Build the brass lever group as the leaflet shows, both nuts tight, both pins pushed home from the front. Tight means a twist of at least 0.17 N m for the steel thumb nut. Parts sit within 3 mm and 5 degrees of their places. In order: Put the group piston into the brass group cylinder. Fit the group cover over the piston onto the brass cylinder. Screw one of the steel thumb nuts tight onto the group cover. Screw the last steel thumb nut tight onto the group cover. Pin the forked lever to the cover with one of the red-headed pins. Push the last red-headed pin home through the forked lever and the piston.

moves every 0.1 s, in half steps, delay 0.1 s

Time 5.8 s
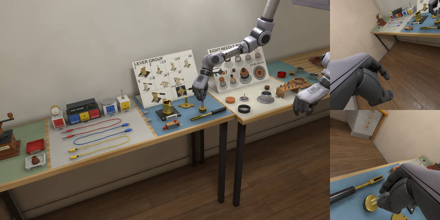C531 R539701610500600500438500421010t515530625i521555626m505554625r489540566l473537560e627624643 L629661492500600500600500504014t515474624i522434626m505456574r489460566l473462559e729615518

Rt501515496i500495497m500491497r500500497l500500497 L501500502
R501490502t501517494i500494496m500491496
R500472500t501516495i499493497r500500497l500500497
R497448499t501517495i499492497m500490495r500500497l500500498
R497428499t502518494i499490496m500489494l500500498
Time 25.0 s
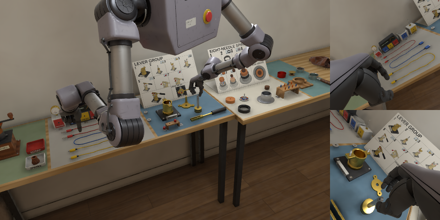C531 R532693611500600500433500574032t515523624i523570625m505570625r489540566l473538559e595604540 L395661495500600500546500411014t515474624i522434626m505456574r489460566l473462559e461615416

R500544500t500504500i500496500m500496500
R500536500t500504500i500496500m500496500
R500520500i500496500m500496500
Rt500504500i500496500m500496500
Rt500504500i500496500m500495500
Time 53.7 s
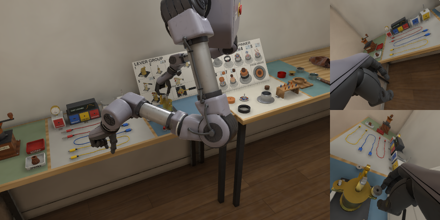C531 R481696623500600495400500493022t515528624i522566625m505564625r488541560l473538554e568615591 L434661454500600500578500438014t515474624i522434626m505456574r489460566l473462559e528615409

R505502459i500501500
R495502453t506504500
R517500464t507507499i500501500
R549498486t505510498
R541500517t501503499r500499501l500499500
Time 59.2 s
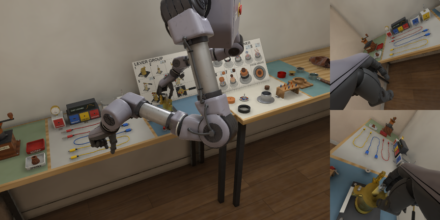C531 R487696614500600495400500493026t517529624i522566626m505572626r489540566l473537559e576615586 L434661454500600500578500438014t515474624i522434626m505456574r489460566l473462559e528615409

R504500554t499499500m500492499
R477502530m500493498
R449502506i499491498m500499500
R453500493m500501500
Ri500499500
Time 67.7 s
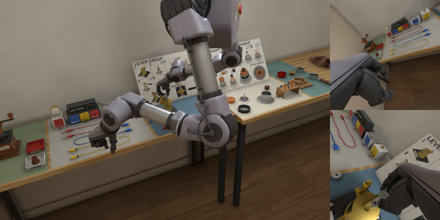C531 R483696618500600500419500558017t515529624i522562625m505562624r488543556l472540551e570622568 L434661454500600500578500438014t515474624i522434626m505456574r489460566l473462559e528615409

Rt502509498i500497499m500497499
Rt500499500i500501500m500500499l500500501
R497500499500480500500m500501500
R497500499500448500500t501500500i500501500m500501500
R500500500500422500500t501500500i500501500m500501500
R502500499498410501500t501499500i500503500m500502500
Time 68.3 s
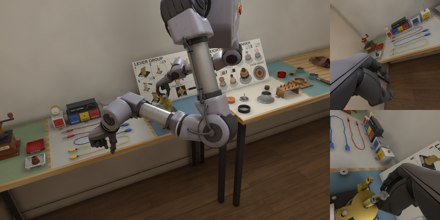C531 R483697618501600500407500536021t515527625i522563625m505563624r488543556l472540552e571621572 L434661454500600500578500438014t515474624i522434626m505456574r489460566l473462559e528615409

R502500499498402501500i500502500m500502500
R503500501498400501500t498500500m500502501r500499502l500499502
R503498501498400501500t498501500i500497501m500497501r500497511l501498508
R502496499498398501500t500506499i500499500m500499500r500498510
R500496500497404499500t501516496i500494499m500494498r500499505l500499503
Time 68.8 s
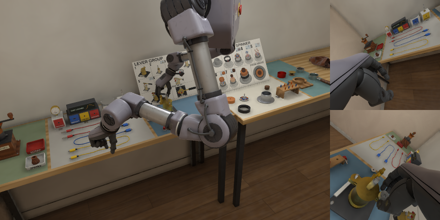C531 R483697618500600501414501450022t515527624i522564625m505564625r489540562l473538556e567615593 L434661454500600500578500438014t515474624i522434626m505456574r489460566l473462559e528615409

R502498499497414499500t502527491i499489496m500490495r500501498l500500498
R499498498497460499500t503530488i499487495m500488494r500500497
R498500496497524499500t502528489i499489496r500500497l500500498
R497500495499570498500i499488496m500488495r500500497l500500498
R495500496500592500500t501527489i499489496l500500498
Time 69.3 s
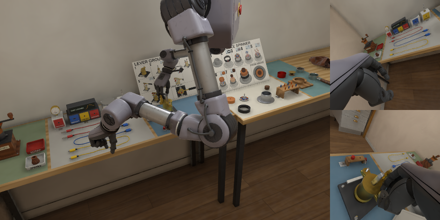C531 R484697618500600500432500427016t515531624i522561624m505562624r489540562l473538556e557615597 L434661454500600500578500438014t515474624i522434626m505456574r489460566l473462559e528615409

R495500498501602502500t504526490i499491497m500488496r500501497l500500498
R494500501501604502500t507524492i499493498m500489496r500501497l500501498
R491498505501602502500t509521493i500496499m500490496l500501498
R491498509504600503500t507519494i500499500m500491496r500501498l500501498
R494498510504594503500t505516495i500501500m500491497
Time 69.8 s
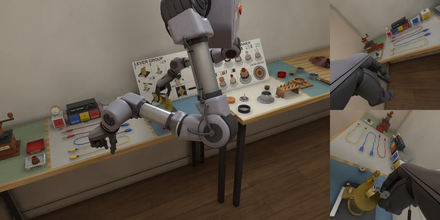C531 R483697617501600499400501507014t515532624i521558624m505564625r488542557l473539553e572617584 L434661454500600500578500438014t515474624i522434626m505456574r489460566l473462559e528615409

R495498507503588501500t503514496m500491496r500501499l500501499
R496496509503566501500m500490496
R497498506504534503500i500497499l500501499
Rt504518495i500495499
R497498504
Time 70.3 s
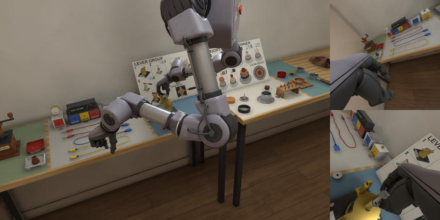C531 R483697618500600499419501558017t514530624i522561624m505563625r488543556l472540551e570622568 L434661454500600500578500438014t515474624i522434626m505456574r489460566l473462559e528615409

Rt505519494
Rt503510497i500498499m500496498
Rt500500499i500500499m500500501
R497498504501484502500t500499500i500501500m500501500
R499500503500454500500i500501500
R501500502500428500500t501500500i500502500m500501499
R502500499500412500500i500502500m500502500
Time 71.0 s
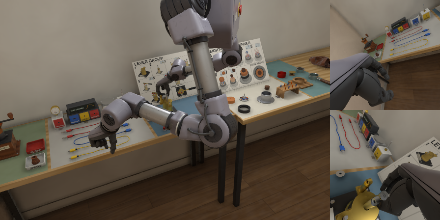C531 R483697618500600500411500545021t514527625i522562624m505564625r488543556l472540551e571621571 L434661454500600500578500438014t515474624i522434626m505456574r489460566l473462559e528615409

R502500499500406500500t498498500i500503500m500503500
R503500501498400501500m500502500
R504500503498398501500t499500500i500500501m500498501r500497510l501498509
R502498499498396501500i500498501m500496501
R501498497498402501500
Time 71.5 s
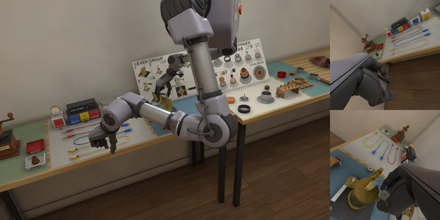C531 R483697618501600501408501461025t514526624i522565625m505566625r488542558l473539552e568615592 L434661454500600500578500438014t515474624i522434626m505456574r489460566l473462559e528615409

R500498500498412501500t501505499i500499499m500499499
R505500497497446499500t501515497i499493498m500496498r500501499l500500499
R504500495497510499500t502525492i499489496m500491495r500500497l500500497
R499500498499562498500t503533487i499487495m500487494
R498502496499592498500t504530487r500500497l500500498
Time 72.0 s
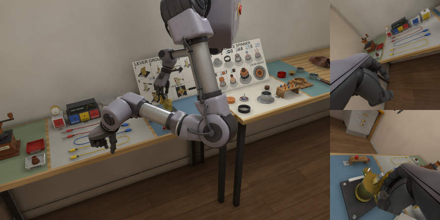C531 R483696618500600500440500420018t515529624i522562624m505562624r489540565l473538558e556615597 L434661454500600500578501438014t515474624i522434626m505456574r489460566l473462559e528615409

R496500497500600500500t506529488i499488496m500487494r500500497l500500498
R496500500501604502500t510528490i499490497l500500498
R495500503501604502500t513526490r500500497l500500498
R496500500501602502500t514524492i499491497m500489496l500501498
R498500496501598502500t515518495i499493498m500495499r500501497l500501498
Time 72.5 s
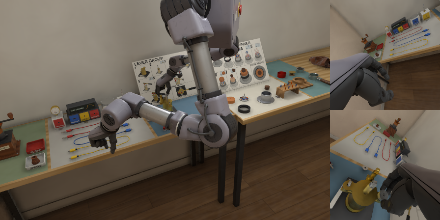C531 R483697619501600499400501494014t507532623i522562625m505559623r489540560l473538555e571616586 L434661454500600500578500438014t515474624i522434626m505456574r489460566l473462559e527615409

R497498490501592502500t514514496i499494498m500501501l500501498
R494498489501570502500t514511497i499494498m500503501r500501498l500501498
R494500492502538504500t510509498i499495498r500501498l500501498
R492500493502516504500i499493498r500501499
Rt511511497i499492498m500498499r500502499l500501499
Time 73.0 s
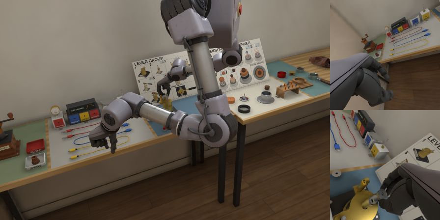C531 R484697619501600500418501557016t511531624i522563625m505560624r488541557l472540552e571621569 L434661454500600500578500438014t515474624i522434626m505456574r489460566l473462559e528615409

Rt507516495i499491497m500496498
Rt504510497i499495498m500498499r500501500
Rt500502500i500499500m500500501r500499500l500499500
Rt499500500i500501500m500501500
Rt500499500i500501500m500501500
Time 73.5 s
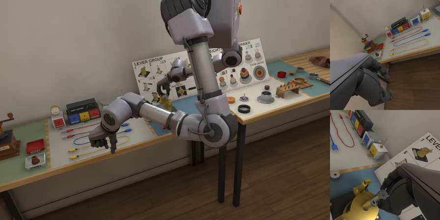C531 R483697619500600500419500559019t514528624i522563625m505561624r488543556l472540551e570622568 L434661454500600500578500438014t515474624i522434626m505456574r489460566l473462559e528615409

Ri500502500m500501500
Rt501500500i500502500m500502500
Rt501498500i500504500m500504500
Ri500502500
R500492500t502498499m500502500
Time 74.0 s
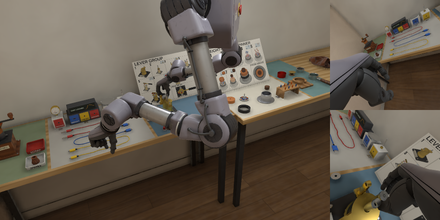C531 R483696619500600500419500559025t514525625i522567625m505564624r488542556l472539551e570622568 L434661454500600500578500438014t515474624i522434626m505456574r489460566l473462559e528615409

R500476500t501496499i500504500m500505500r500499504l500499503
R500454500t500497500m500506501r500498506l500499504
R500436500r500498508l501498505
R497426499499498498500l500499505
R494428492501492497500i500501500m500501500r500500504l500499504
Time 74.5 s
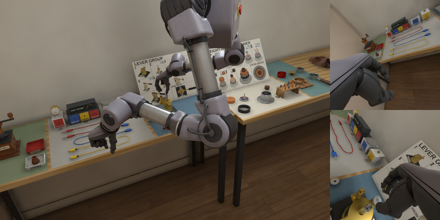C531 R483685618500600500419500559034t515522624i523571625m505571625r489540563l473538555e574620570 L434661454500600500578500438014t515474624i522434626m505456574r489460566l473462559e528615409

R480446479502482499500l500500503
R462488459504464500500
R446526440508448498500r500500501
R437550427510438497500
R434556426508436498500
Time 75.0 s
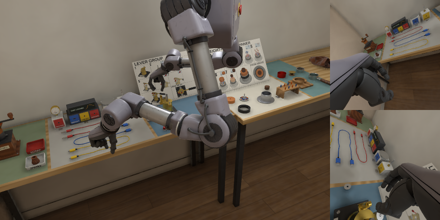C531 R474681608501600505405499531035t515522624i523572625m505572625r489540566l473537559e571622566 L434661454500600500578500438014t515474624i522434626m505456574r489460566l473462559e528615410

R439556431508436498500
R447554442506446499500
R461554455504460500500
R475556470504472500500
R487558484503484501500
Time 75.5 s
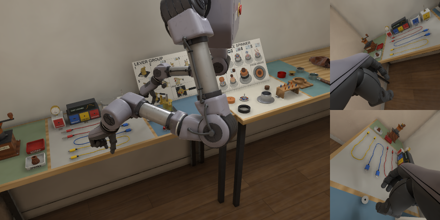C531 R460696593498599511401500484035t515522624i523572625m505572625r489540566l473537559e554626557 L434661454499600500578500438014t515474624i522434626m505456574r489460566l473462559e528615410

R495556494
R499548498500498500500
R500536500
R500516500
hold
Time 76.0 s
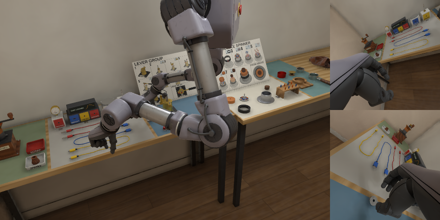C531 R458708592497599512402500479035t515522624i523572625m505572625r489540566l473537559e547627558 L434661454500600500578500438014t515474624i522434626m505456574r489460566l473462559e528615409

hold
R501514502
R501530502
R501538502
R501540502t500502500m500499500
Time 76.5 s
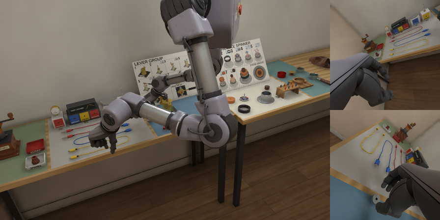C531 R458712592497599512402500479035t515522624i523572625m505572625r489540566l473537559e546627558 L434661454500600500578500438014t515474624i522434626m505456574r489460566l473462559e528615409

R503536501t500505500i500497500m500495500
R500528500t500505500
Rt500505500i500497500m500495500
R500504500t500504500i500497500m500495500
Rt500504500i500497500m500495500
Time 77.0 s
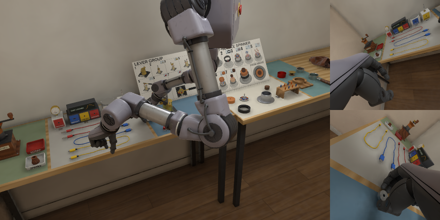C531 R459719592497599512402500479025t515527624i522569625m505566625r489540566l473537559e541627560 L434661454500600500578500438014t515474624i522434626m505456574r489460566l473462559e528615409

Rt500504500i500497500m500495500
R500500500t500499500i500497500m500499500
Ri500497501
Ri500497501m500501500
Ri500496500
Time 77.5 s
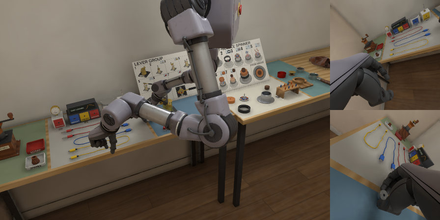C531 R459719592497599512402500479021t515528625i522564625m505563626r489540566l473537559e541627560 L434661454500600500578500438014t515474624i522434626m505456574r489460566l473462559e528615409

Ri499493500
Rt500501500
R502498499t501508499i500497499m500496499r500500499
R502484499t501515496i500495497m500493497r500500497l500500498
R500464500t502518495i500494497m500493497
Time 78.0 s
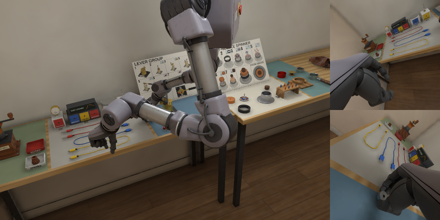C531 R459719592497599512402500479019t515528625i522561626m505562625r489540566l473537559e542627560 L434661454500600500578500438014t515474624i522434626m505456574r489460566l473462559e528615409

R503442501500494500500t501513496m500495498r500500497l500500497
R511432503500486500500t501511497r500500497
R527434508500470500500t501512497l500500498
R539440509500454500500t501514496i499492497m500494497r500500497l500500498
R547446512500444500500t501516495i499491497m500493497r500501497l500500498
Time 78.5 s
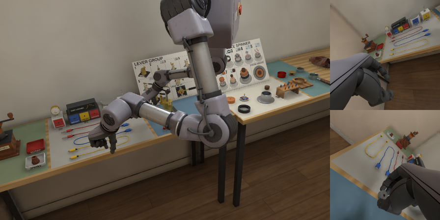C531 R463703593495599512407500464017t515530624i522562626m505562625r489540561l473537555e551626561 L434661454500600500578500438014t515474624i522434626m505456574r489460566l473462559e527615409

R551450511499438498500l500501498
R552452513497436499500t502517495r500501498l500501498
R552452513497436499500r500501498l500501498
R552452513497436499500
R554454512497436499500
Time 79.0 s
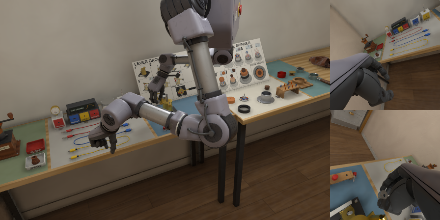C531 R476689595490599508441501419017t514530624i522561625m505562625r488542557l473538552e562622578 L434661454500600500578500438014t515474624i522434626m505456574r489460566l473462559e527615409

R550454514500438500500r500501499l500501499
R550456514500438500500
R547474512497442499500
R540498511497452499500
R524526508499468498500
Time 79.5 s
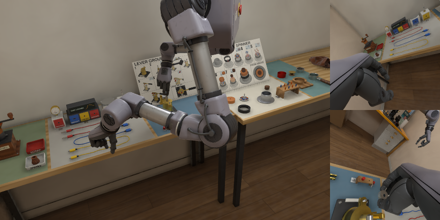C531 R489680598487599501492500400017t515530624i522561625m505562625r488543556l472539551e567615593 L434661454500600500578500438014t515474624i522434626m505456574r489460566l473462559e528615409

R509546504499486498500
R502550499
R500540500
R500522500
R500506500
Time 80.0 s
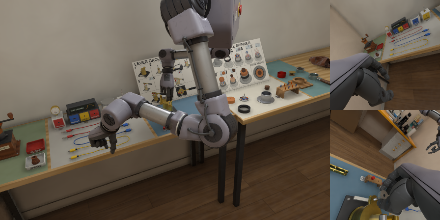C531 R491690599488599499502499400017t515530624i522561625m505562625r488543556l472539551e561618589 L434661454500600500578500438014t515474624i522434626m505456574r489460566l473462559e528615409

hold
hold
R501504502
R503510505
R502512504
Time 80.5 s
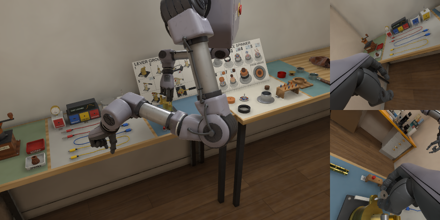C531 R492691599488599500502500400017t514530624i522561625m505562625r488543556l472539551e561618589 L434661454500600500578500438014t515474624i522434626m505456574r489460566l473462559e528615409

R500510500
R500510500
R500510500
R500506500
hold
